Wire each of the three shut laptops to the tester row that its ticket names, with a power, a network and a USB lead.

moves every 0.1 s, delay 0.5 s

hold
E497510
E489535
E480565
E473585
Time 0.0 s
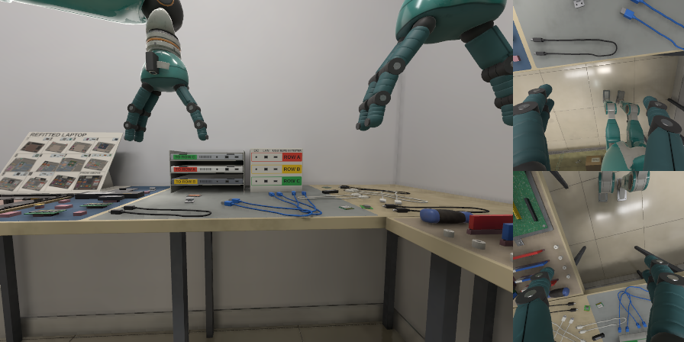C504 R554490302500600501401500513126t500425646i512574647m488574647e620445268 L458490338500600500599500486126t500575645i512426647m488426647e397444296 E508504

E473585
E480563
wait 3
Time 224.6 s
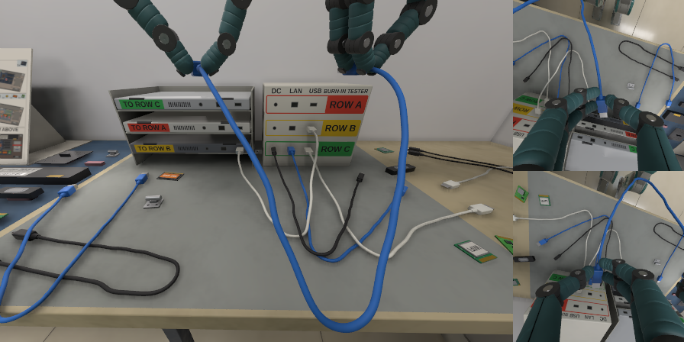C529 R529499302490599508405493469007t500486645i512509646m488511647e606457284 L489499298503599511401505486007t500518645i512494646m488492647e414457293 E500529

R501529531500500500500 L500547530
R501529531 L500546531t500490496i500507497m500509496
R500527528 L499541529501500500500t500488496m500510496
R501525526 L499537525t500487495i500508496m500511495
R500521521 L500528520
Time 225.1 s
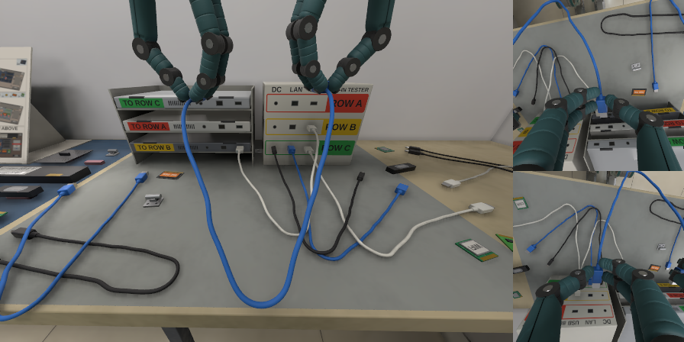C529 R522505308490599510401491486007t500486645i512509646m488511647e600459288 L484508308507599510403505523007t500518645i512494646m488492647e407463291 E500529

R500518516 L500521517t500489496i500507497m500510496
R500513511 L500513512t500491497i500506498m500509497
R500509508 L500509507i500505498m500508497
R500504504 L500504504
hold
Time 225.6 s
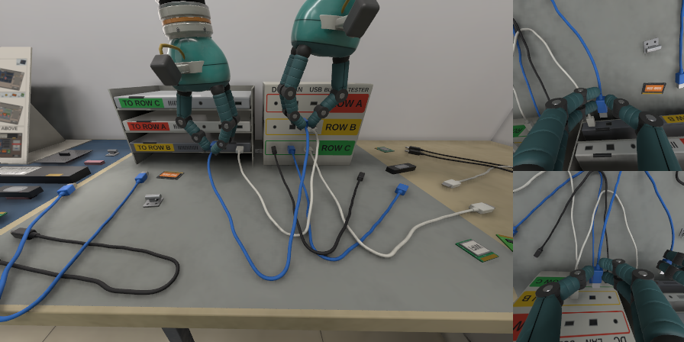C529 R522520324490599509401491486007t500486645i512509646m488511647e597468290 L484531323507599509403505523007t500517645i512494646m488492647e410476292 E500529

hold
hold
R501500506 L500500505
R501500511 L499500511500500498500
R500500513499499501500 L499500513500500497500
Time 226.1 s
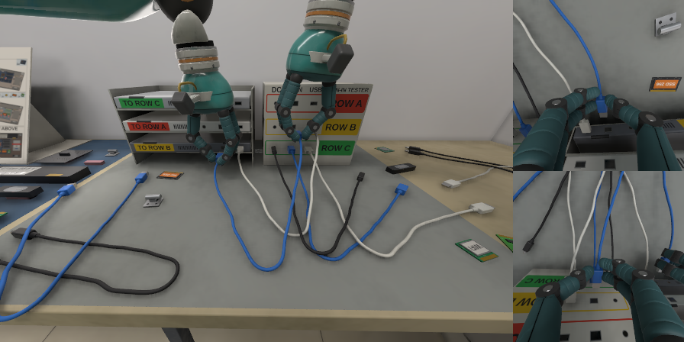C529 R522526330490599510401491486007t500486645i512509646m488511647e595472291 L484538329507599509403505523007t500517645i512494646m488492647e412480292 E500529

R499499512 L498500512500499498500
R500499511 L500500510
R500499509 L500500508
R500500505 L500500505
hold
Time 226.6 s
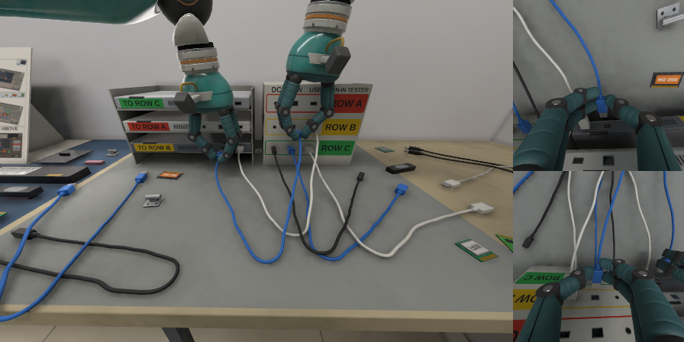C529 R522526333490599510401491486007t500486645i512509646m488511647e595472291 L484538332509599509403507523007t500517645i512494646m488492647e412480292 E500529

hold
hold
L500499500500500499500
hold
L500499502500501499500
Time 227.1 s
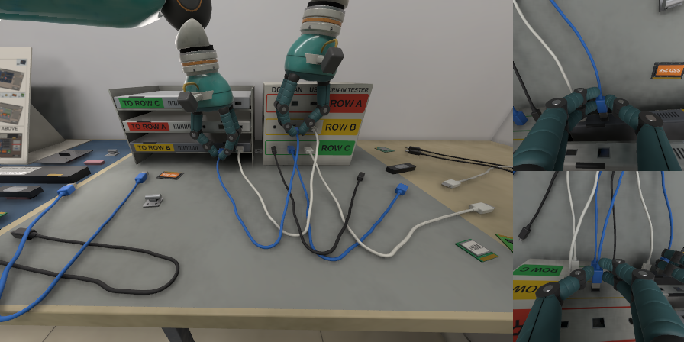C529 R522526337489599509402490485007t500486645i512509646m488511647e592472292 L484538336510599509403508523007t500517645i512494646m488492647e413481293 E500529

L500499503
L500500504
L500500505
L499500505
L499499506t500490496i500507497m500510496
L500500506t500488495i500508496m500511495
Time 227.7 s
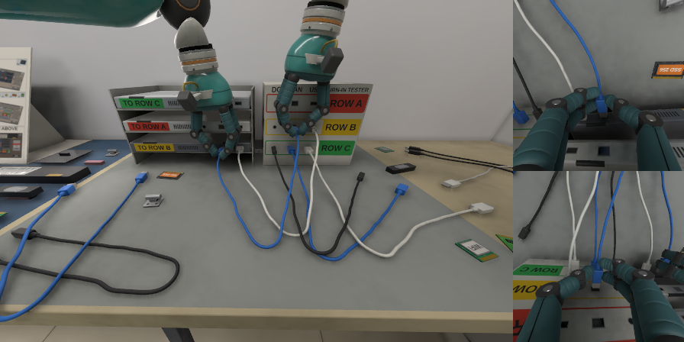C529 R522526337489599509402490485007t500486645i512509646m488511647e592472292 L484537337512599509403509523007t500517645i512494646m488492647e413481293 E500529

Lt500487495i500509496m500512495
hold
hold
Lt500479490i500515493m500518491
Lt500469482i500523487m500527485
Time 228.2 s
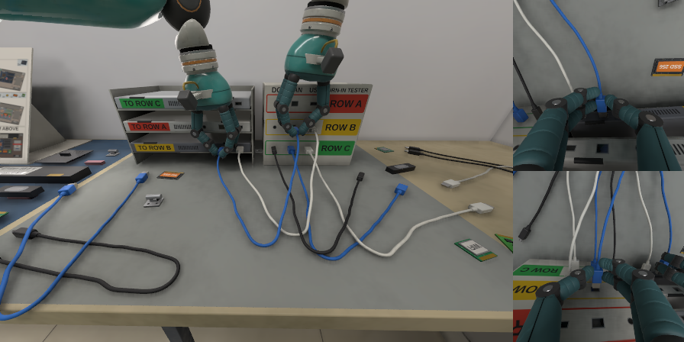C529 R522526337489599509402490485007t500486645i512509646m488511647e592472293 L484537338512599509403509524007t500517645i512494646m488491647e414481293 E500529

L500499506t500467481i500524486m500528484
L500499508t500468481i500524486
hold
L501499509
hold
L501499509
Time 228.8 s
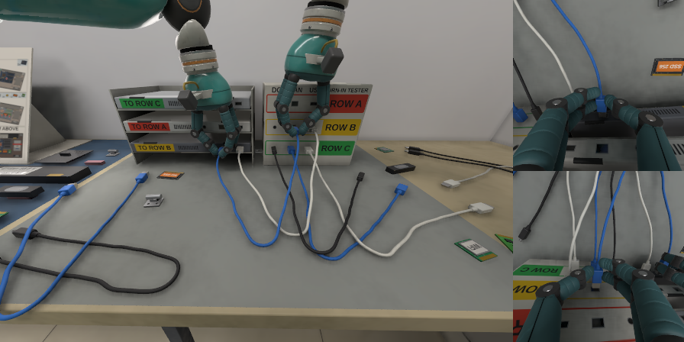C529 R522526337489599509402490485007t500486645i512509646m488511647e592472293 L484537338512599508403509524006t500516645i512495646m488492647e414481293 E500529

hold
hold
L501499508503496499500
L500500508503493499500e499496499
L500500506
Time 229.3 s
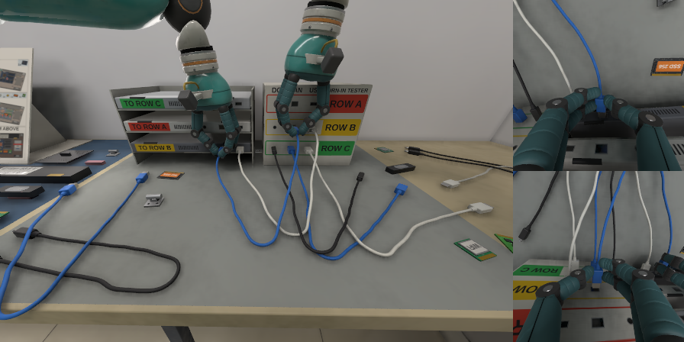C529 R522526337489599509402490485007t500486645i512509646m488511647e593472293 L484538338511599508403509524005t500515644i512495645m488491647e414481294 E500529

L500499505
L499501504502499500500
L499499503
L499499504
L499500505
L499500507
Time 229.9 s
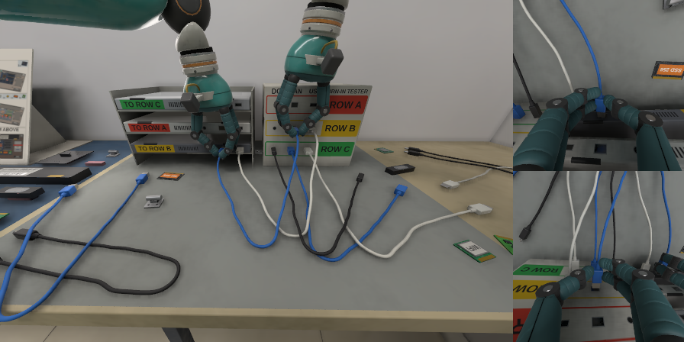C529 R522526337489599509402490485007t500486645i512509646m488511647e592472292 L484538338512599509402510518005t500515644i512495645m488491648e414480293 E500529

L499499509
L499499510
L499499512
L499499513
L499499514
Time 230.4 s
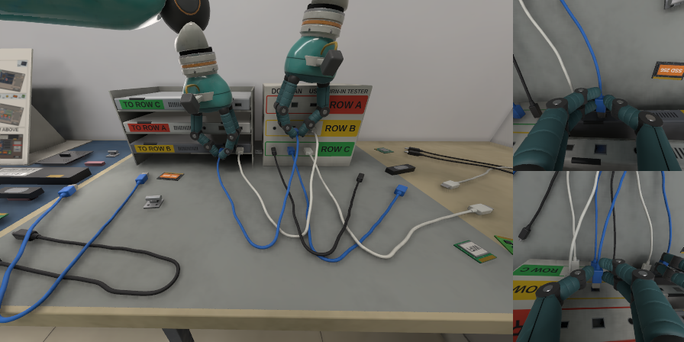C529 R522526337489599509402490485007t500486645i512509646m488511647e592472292 L484538338512599510402510518005t500515644i512495645m488491648e413481293 E500529

L500499513
hold
hold
hold
L501498513
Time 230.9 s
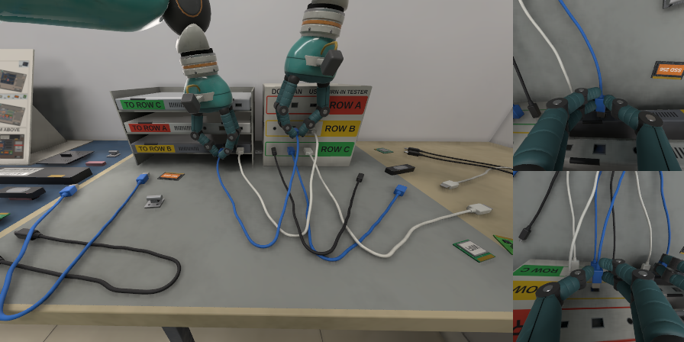C529 R522526337489599509402490485007t500486645i512509646m488511647e592472293 L484538339511599509402510518004t500515644i512498644m488490648e414481293 E500529

L501498514
L500498516
L500497517
L500497516
L500497517
hold
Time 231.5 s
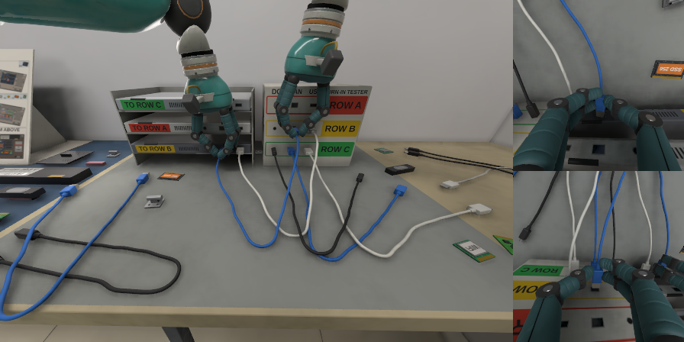C529 R522526337489599509402490485007t500486645i512509646m488511647e592472293 L483539339511599509402510518004t500515644i512498644m488490648e414481293 E500529

hold
L500497518
hold
L500497519
hold
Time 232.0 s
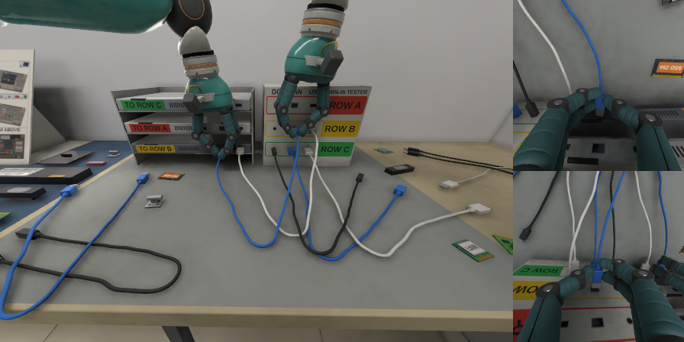C528 R522526337489599509402490485007t500486645i512509646m488511647e592472293 L483539340511599508402510518003t500514643i512497645m488490648e415481294 E500529

hold
L501495518505500499500
L501493517506502499500
L501494515
L501495514
L501496512
hold
Lt500475486i500522487m500525485
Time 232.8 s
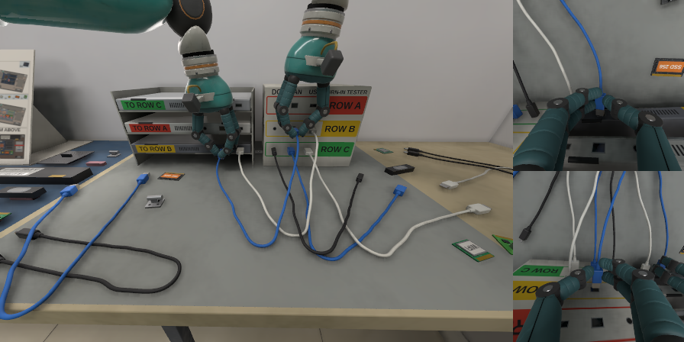C528 R522526337489599509402490485007t500486645i512509646m488511647e592472293 L483538340511599508402509520003t500514643i512497645m488490648e415481294 E500529

L501498514t500477487i500521488m500525486
L501498515t500480489i500519489m500523487
L501498517t500483492i500516491m500520489
L501498519t500486494i500513493m500517491
L500498520t500490496i500510495m500514493
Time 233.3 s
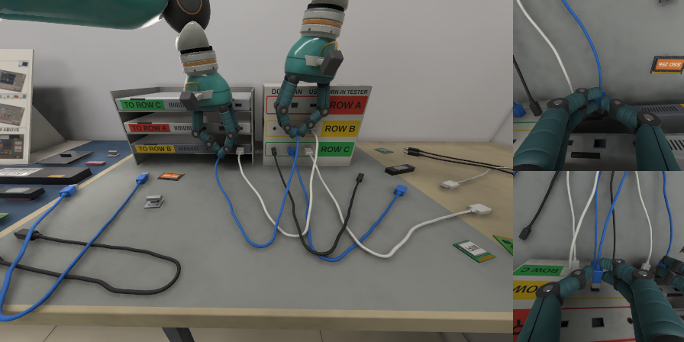C529 R522526337489599509402490485007t500486645i512509646m488511647e592472293 L483537339512599510403509521000t500510642i512496645m488493647e414480293 E500529

L500498522t500494499i500508497m500511495
L500498523t500498500i500505498m500508496
Lt500501501i500502499m500505498
L499498523t500499500i500504498m500506497
Lm500507497
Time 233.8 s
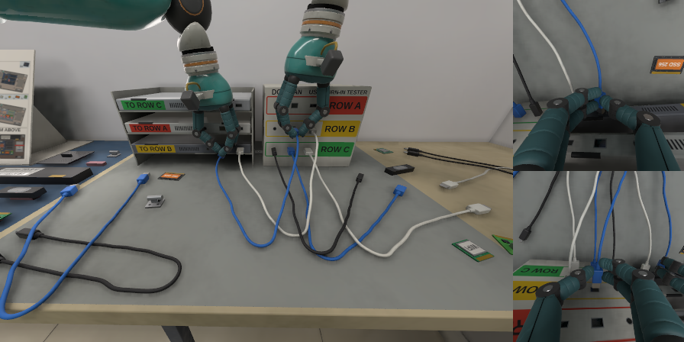C528 R522526337489599509402490485007t500486645i512509646m488511647e592473293 L484538340512599508403509521000t500510642i512496645m488493647e415480294 E500529

Lt500496499i500515495
Lt500494498i500516495m500506498
Lt500493497i500516494m500507497
Lt500493497i500517494m500508497
L497501512t500492496i500518493m500509496
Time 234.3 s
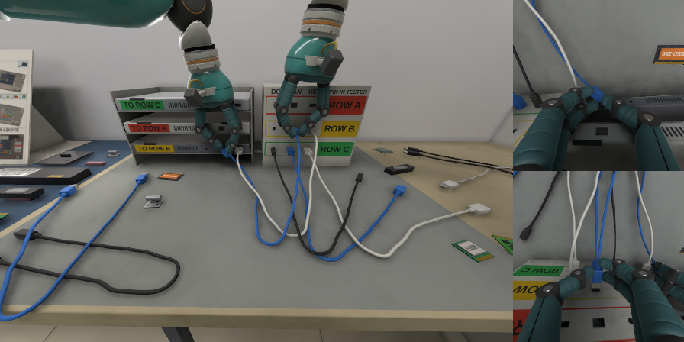C529 R522526337489599509402490485007t500486645i512509646m488511647e592472292 L484537343512599510403510522007t500514644i512485649m488494646e416480294 E500529

L499499516503499500500
L500498518t500490496i500519493m500510496
L500498516504498500500
L499498514t500488495i500520492m500511495
L499498512
L499498510t500486494i500521491m500511494
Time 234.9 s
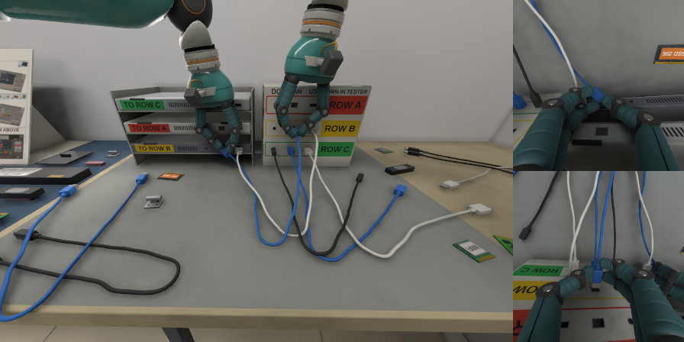C529 R522526337489599509402490485007t500486645i512509646m488511647e592472293 L485536343513599510403510522007t500514645i512485649m488494647e416480294 E500529

L499498508
L499498506t500484493i500522490m500512493
L499498504
L498498502t500483492i500523490m500514493
L498498499
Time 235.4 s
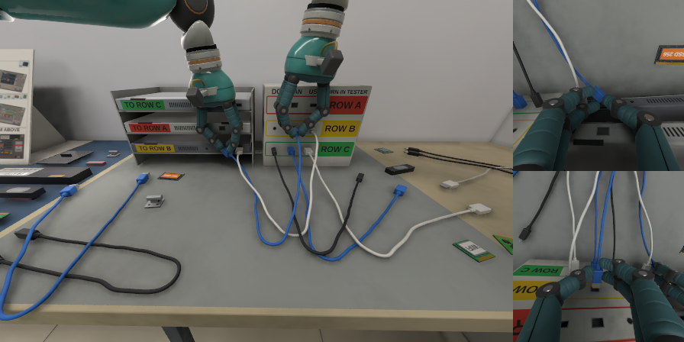C529 R522526337489599509402490485007t500486645i512509646m488511647e592472293 L485536343513599510403510521006t500514645i512486649m488495647e417480294 E500529

L499499496t500482491i500523489m500515492
L499500492t500484492i500523489
L497501494
Lm500510495
Lt500488493i500512493m500510494
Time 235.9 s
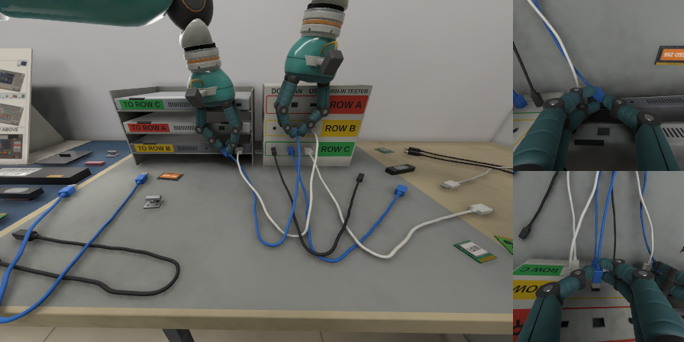C529 R522526337489599509402490485007t500486645i512509646m488511647e592472292 L485536342513598512403510520005t500514644i512487649m488496646e415480293 E500529

Lt500487493i500512493m500511494
Lt500504504i500495502m500494503
L499498501t500512504i500483502m500481503
L499496501t500514503i500481502m500480503
L500495500499497500500t500511502
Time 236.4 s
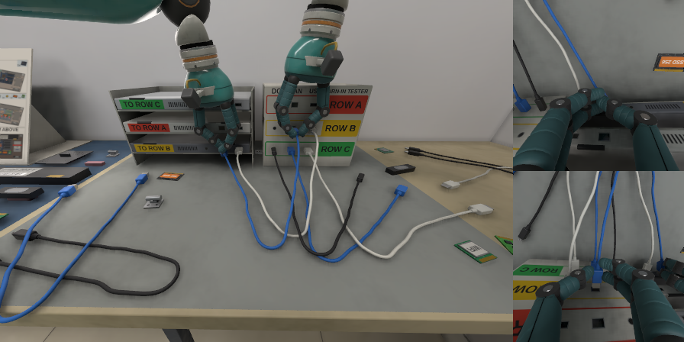C529 R522526337489599509402490485007t500486645i512509646m488511647e592472292 L485536339513598513403510520000t500506641i512500644m488502643e413480293 E500529

L501497499498490502500i500492501
L501498499497485503500
L501500500497483503500
L500500500497485503500
L500500500498490502500e506495503
